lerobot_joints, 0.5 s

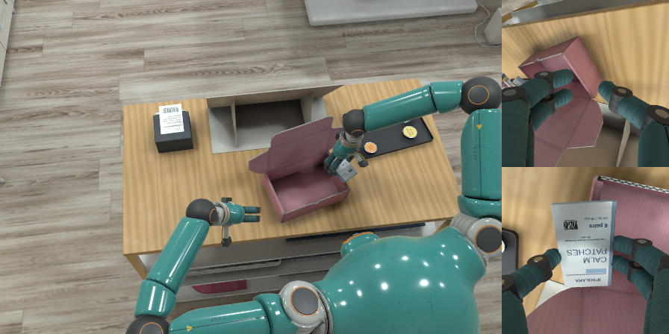R joints 138 53 -121 111 116 -57 -35, 443 -113 936, 0 -1 -100, -23 97 -1, 50, tips 0 -33 145, 12 34 146, -12 34 147. L joints 103 110 -84 132 125 -51 -85, 374 230 1001, 15 -55 -82, 53 75 -40, 26, tips 0 22 145, 12 -21 147, -12 -21 147. Torso joints 440. Base. Camera -84 418 2203, 43 -19 -88, -38 -93 1
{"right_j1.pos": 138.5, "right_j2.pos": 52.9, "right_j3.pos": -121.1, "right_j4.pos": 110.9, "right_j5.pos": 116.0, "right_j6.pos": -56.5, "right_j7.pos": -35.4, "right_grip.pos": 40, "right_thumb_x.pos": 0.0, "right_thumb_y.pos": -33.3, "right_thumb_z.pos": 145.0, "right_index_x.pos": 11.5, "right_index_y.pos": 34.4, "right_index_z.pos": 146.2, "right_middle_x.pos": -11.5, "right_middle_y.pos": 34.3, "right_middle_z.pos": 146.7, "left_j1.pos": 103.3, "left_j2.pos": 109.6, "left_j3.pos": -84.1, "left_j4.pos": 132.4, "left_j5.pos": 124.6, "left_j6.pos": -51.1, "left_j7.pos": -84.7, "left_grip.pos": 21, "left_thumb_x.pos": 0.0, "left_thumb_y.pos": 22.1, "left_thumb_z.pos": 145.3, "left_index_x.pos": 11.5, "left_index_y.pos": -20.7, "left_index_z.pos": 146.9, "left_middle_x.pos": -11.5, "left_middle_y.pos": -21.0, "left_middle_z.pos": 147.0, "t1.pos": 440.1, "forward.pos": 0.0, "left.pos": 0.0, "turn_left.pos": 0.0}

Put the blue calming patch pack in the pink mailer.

{"right_j1.pos": 137.6, "right_j2.pos": 32.7, "right_j3.pos": -115.8, "right_j4.pos": 97.0, "right_j5.pos": 122.2, "right_j6.pos": -56.4, "right_j7.pos": -18.2, "right_grip.pos": 28, "right_thumb_x.pos": 0.0, "right_thumb_y.pos": -20.3, "right_thumb_z.pos": 142.1, "right_index_x.pos": 11.5, "right_index_y.pos": 23.1, "right_index_z.pos": 144.2, "right_middle_x.pos": -11.5, "right_middle_y.pos": 22.9, "right_middle_z.pos": 145.0, "left_j1.pos": 103.4, "left_j2.pos": 109.7, "left_j3.pos": -84.0, "left_j4.pos": 132.5, "left_j5.pos": 124.6, "left_j6.pos": -51.2, "left_j7.pos": -84.6, "left_grip.pos": 20, "left_thumb_x.pos": 0.0, "left_thumb_y.pos": 22.2, "left_thumb_z.pos": 145.2, "left_index_x.pos": 11.5, "left_index_y.pos": -20.6, "left_index_z.pos": 146.9, "left_middle_x.pos": -11.5, "left_middle_y.pos": -21.2, "left_middle_z.pos": 147.0, "t1.pos": 440.0, "forward.pos": 0.0, "left.pos": -0.1, "turn_left.pos": 0.0}
